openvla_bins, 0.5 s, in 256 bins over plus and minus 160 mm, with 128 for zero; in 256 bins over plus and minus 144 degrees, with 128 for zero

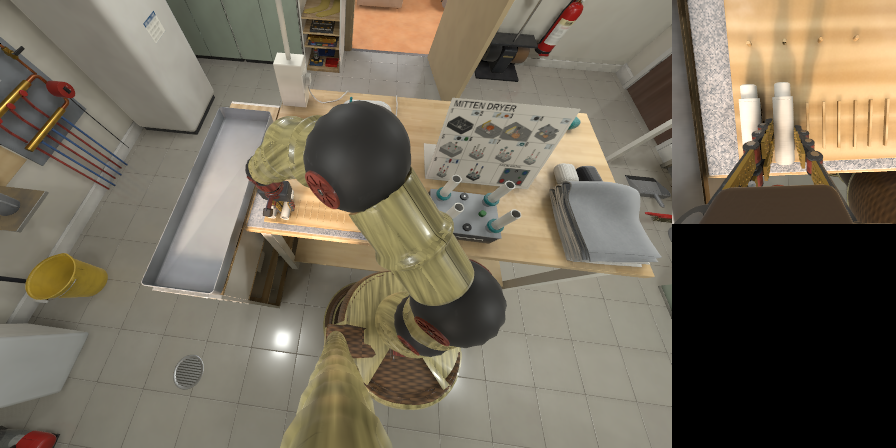R -188 -65 851, 1 27 96, 99 11 -5, 29. Base. Camera 796, 0 -38 -92

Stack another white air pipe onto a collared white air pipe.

128 124 117 128 128 128 0 128 128 128
